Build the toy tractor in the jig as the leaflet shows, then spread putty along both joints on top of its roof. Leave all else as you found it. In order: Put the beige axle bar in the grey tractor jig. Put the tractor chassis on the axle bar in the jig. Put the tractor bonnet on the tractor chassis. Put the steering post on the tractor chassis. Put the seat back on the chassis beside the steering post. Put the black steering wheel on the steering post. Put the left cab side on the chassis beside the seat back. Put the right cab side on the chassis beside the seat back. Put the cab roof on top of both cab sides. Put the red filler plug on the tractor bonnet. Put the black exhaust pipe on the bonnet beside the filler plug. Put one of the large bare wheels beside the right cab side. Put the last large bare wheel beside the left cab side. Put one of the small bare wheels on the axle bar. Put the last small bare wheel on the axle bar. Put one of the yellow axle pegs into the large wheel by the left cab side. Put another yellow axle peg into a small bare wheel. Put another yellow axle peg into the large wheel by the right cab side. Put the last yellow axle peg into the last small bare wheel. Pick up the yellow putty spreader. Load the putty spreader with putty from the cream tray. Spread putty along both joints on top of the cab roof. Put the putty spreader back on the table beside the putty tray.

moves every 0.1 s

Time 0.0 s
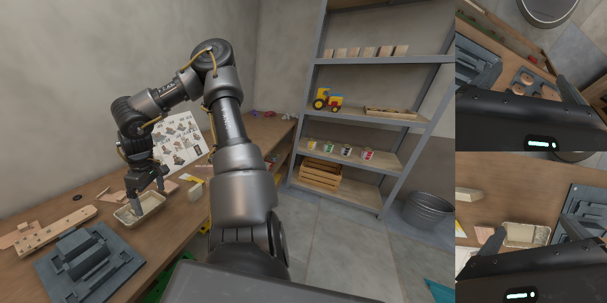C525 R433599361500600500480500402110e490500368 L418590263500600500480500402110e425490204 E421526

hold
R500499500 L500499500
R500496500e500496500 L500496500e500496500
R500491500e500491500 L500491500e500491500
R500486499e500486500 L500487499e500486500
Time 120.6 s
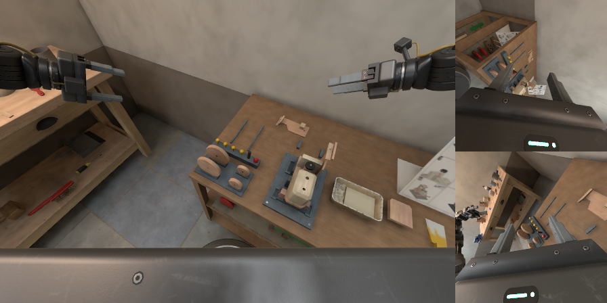C554 R573576364425550544566561543070e650540274 L420576365575551543544414525071e343545275 E500555

B500500483
B500500474
R502500499 L502500500 B500500465
B500500457
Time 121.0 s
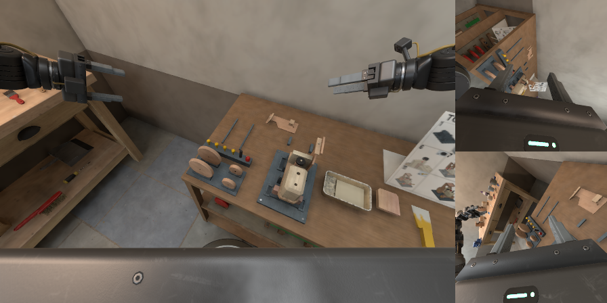C554 R574576364425550544566561543070e649540276 L420576365575550543544414525071e342545273 E500555

R502500499 B500500451
Re499496500 L501499500 B500500444
B500500436
B500500431
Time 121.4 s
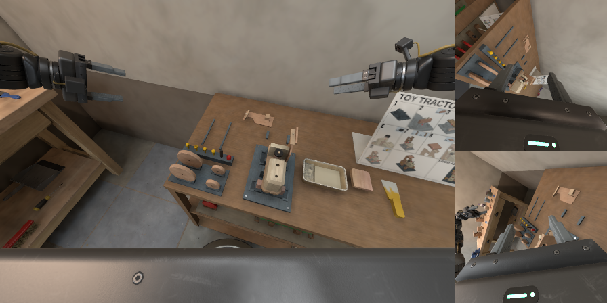C554 R574576364425550544566561543070e649539277 L420576365575550543544414525071e342545271 E500555

L501500500 B500500427
R502500499 L501500500 B500500423
B500500418
B500500416
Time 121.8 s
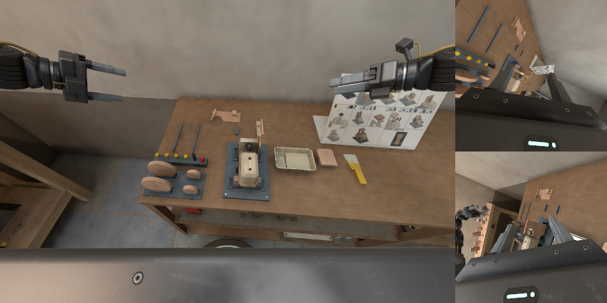C554 R574576364425550544566561543070e648539277 L420576365575551543544414525071e342545271 E500555

L501499500 B500500413
B500500413
B500500411
B500500413
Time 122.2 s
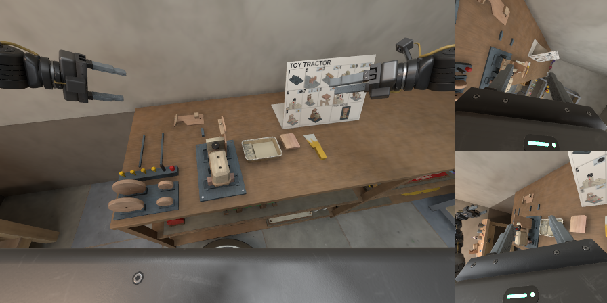C554 R574576364425550544566561543070e648539278 L420576365575551543544414525071e341545271 E500555

B500500413
B500500417
B500500420
B500500422
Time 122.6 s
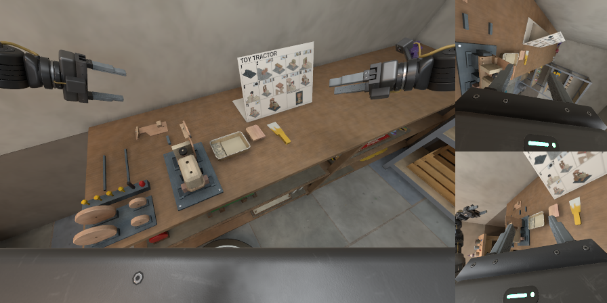C554 R574576364425550544566561543070e650539273 L420576365575551543544414525071e343545276 E500555

B500500428
R499500500 L499500499 B500500433
B500500439
B500500446
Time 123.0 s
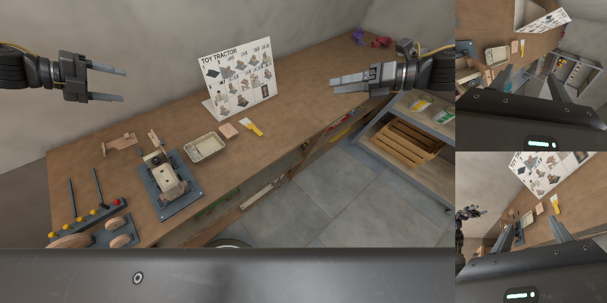C554 R574576364425550544566561543070e649539276 L420576365575551543544414525071e342545273 E500555

L499500500 B500500453
R499500500 B500500461
R499500500 L499500499 B500500470
L498500499 B500500477
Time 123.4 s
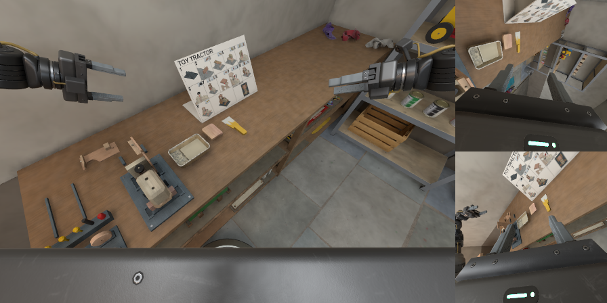C554 R574576364425550544566561543070e649539274 L420576365575551543544414525071e342545274 E500555

R498499500 B500500485
R498499501 L498500499
hold
L499500500
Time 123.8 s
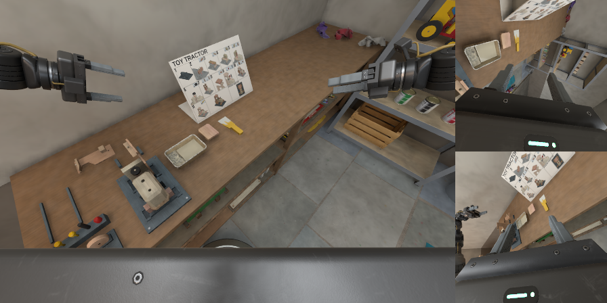C554 R573576364425550544566561543070e650539273 L419576364575551543544414525071e343545275 E500555

hold
hold
hold
L494505498503501501526
L486512497506503503500
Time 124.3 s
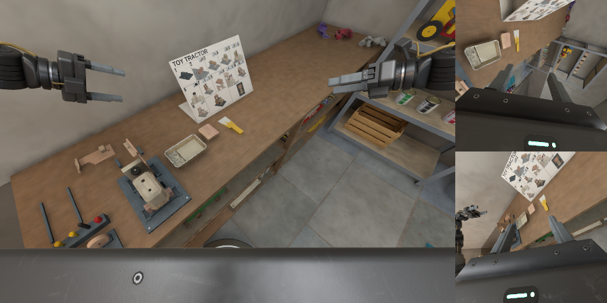C554 R573576364425550544566561543070e649539273 L419576364575550543545414524071e342545274 E500555

L473523494511506506500
L463531492515508509500
L455537490518509511500
L453541489519510512500
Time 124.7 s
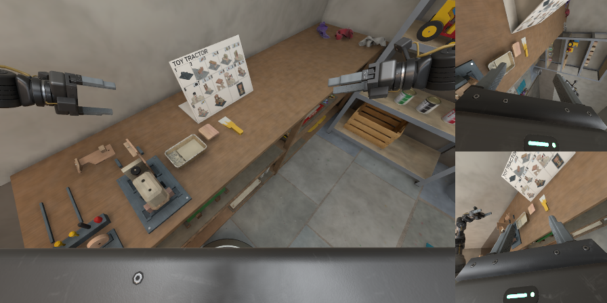C554 R573576364425550544566561543070e650539273 L406588362574550545555417502097e340549266 E500555

L452542489520510512500
L453541489520510512500
L452541489520510512500
L452541490519510513500
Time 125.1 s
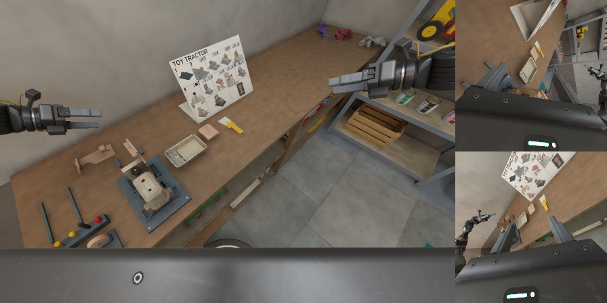C554 R573576364425550544566561543070e650539273 L386604357572549549566431472097e338554258 E500555

L452542489519509513500
L452542489520509513500
L452542489520509514500
L452541490519510514500
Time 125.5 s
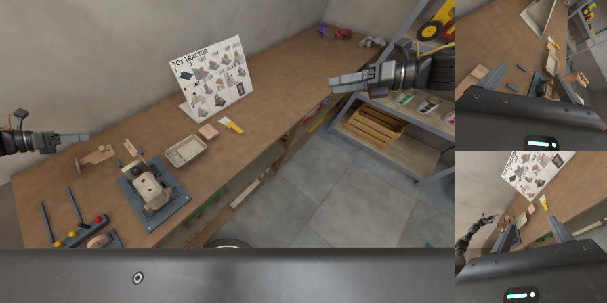C554 R573576364425550544566561543070e650539273 L369619353570548552571451449097e338557257 E500555

L453540490518510514500
L452541490518509514500
L458537491517508513500
L462533492515507512500
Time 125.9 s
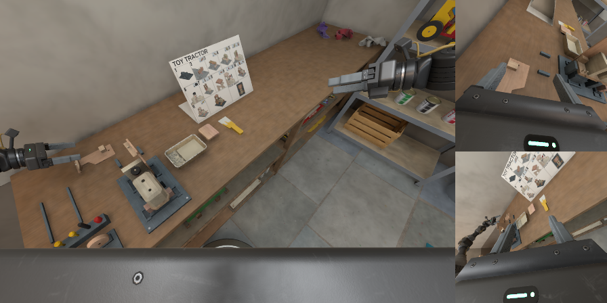C554 R573576364425550544566561543070e650539273 L348637349568548555569483429097e340565263 E500555

L471527493512505509500e511539515
L480522495508504506500e512537511
L490518497505502503500e509529507
L496514500e507520503
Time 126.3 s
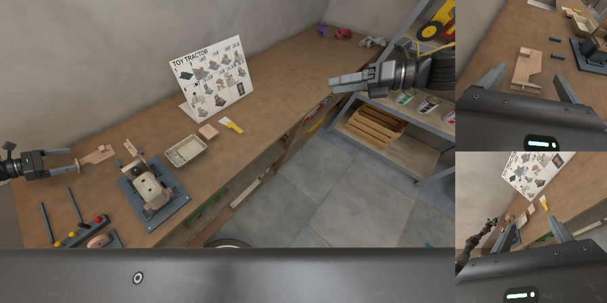C554 R573576364425550544566561543070e650539273 L339646347567547557565500424097e344579267 E500555

L499510500e505513503
L500504501e503506502
hold
hold
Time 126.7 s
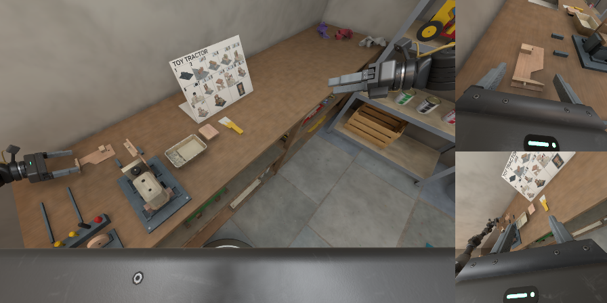C554 R573576364425550544566561543070e650539273 L339649347567547558565500424097e345582268 E500555

hold
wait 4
L501505500
L501511499500501501500
L501515499
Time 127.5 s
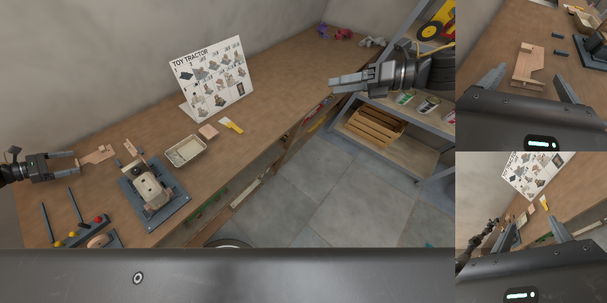C554 R573576364425550544566561543070e650539273 L339650347567547558565500424097e346584269 E500555

L500514500
L500511500
L500507500
L499503500
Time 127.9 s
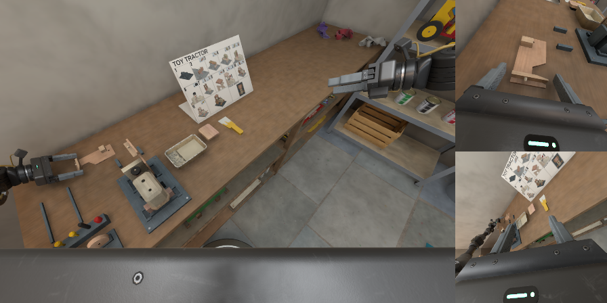C554 R573576364425550544566561543070e650539273 L339655347567547557564500424097e349589271 E500555

hold
hold
hold
L500500500500500500464
hold
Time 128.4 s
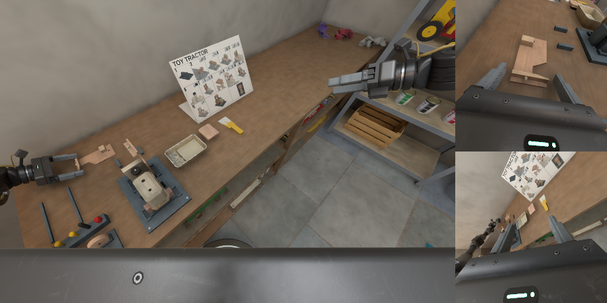C554 R573576364425550544566561543070e650539273 L339656347567547557564500424096e349590271 E500555

hold
hold
hold
hold
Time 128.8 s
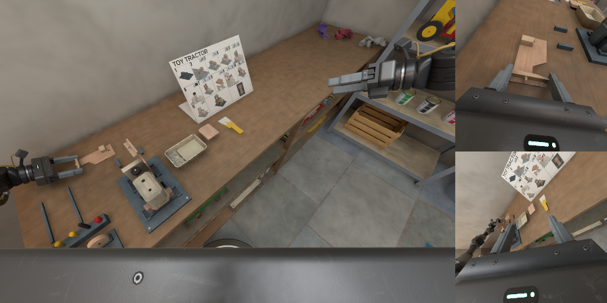C554 R573576364425550544566561543070e650539273 L339656347567547557564500424072e349590271 E500555

L500496500
L500491500
L500487500
L501486500
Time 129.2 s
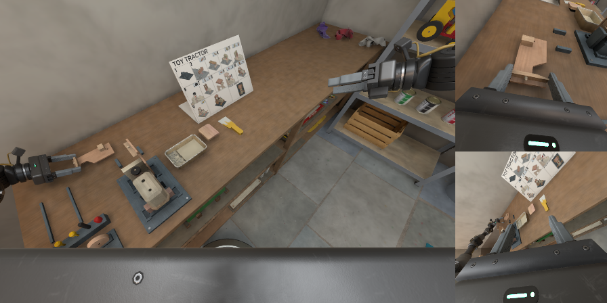C554 R573576364425550544566561543070e650539273 L339652347567547557564500424072e347586270 E500555

L500489499
L500494500
hold
hold
hold
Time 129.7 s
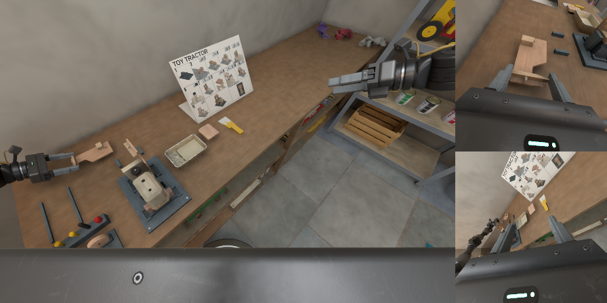C554 R573576364425550544566561543070e650539273 L339650347567547557564500424072e346583269 E500555

R500499500 L500498499
R500495500e500495500 L500494499e500495499
R500489500e500489500 L500489500e500489500
R500483500e500483500 L500483500e501484500
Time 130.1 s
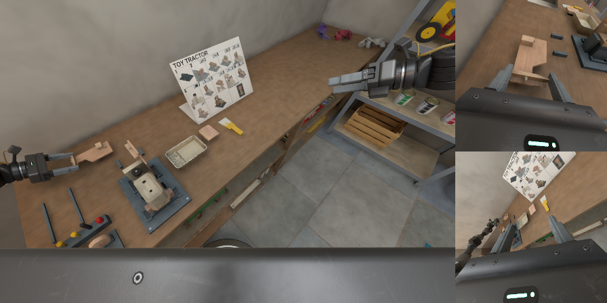C554 R573576364425550544566561543070e650540273 L339650347567547557564500424072e346584269 E500555

R500479499e500479500 L500479500e500479500
R500475499e500477500 L500474500e499474499
R500470500e500474499 L500469500e497469498
R501472500e500475500 L500472499e498472498
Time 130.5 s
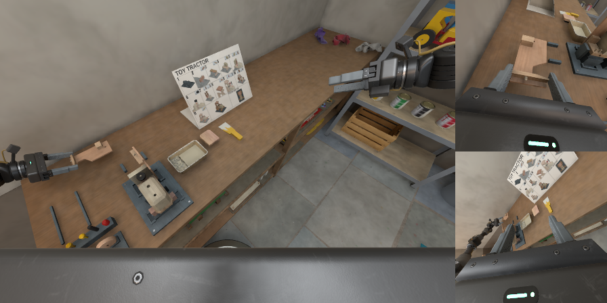C554 R573574364425550544566561543070e650540273 L339648347567547557564500424072e345583268 E500555

R500474500e500476500 L500474500e499475499
R500478500e500478500 L501479500e501479500
R500477500e500477500 L500478500e500478500
R500477500e500477500 L500477500e500478500
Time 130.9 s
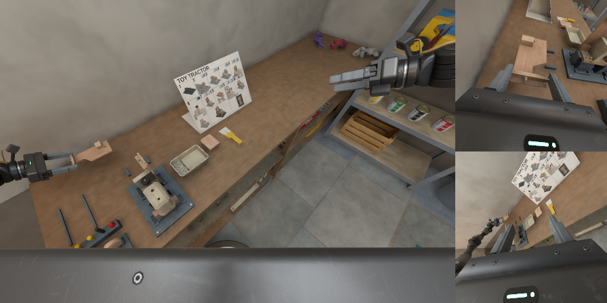C554 R573574364425550544566561543070e650540273 L339649347567547557564500424072e345582268 E500555

R500478499e500478500 L500477500e500479500
R500479500e500479500 L500478500e500479500
R500480500e500480500 L501480500e501480500
R500479500e500479500 L501479500e501479500
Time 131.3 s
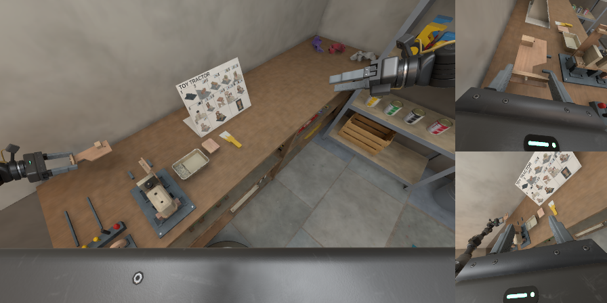C554 R573574364425550544566561543070e650540273 L339649347567547557564500424072e345582268 E500555

R500476500e500477500 L500476500e500477500
R501476500e500476500 L500475499e499476500
R500477499e500477500 L500477499e500477500
R500478499e500477500 L500478500e501478500
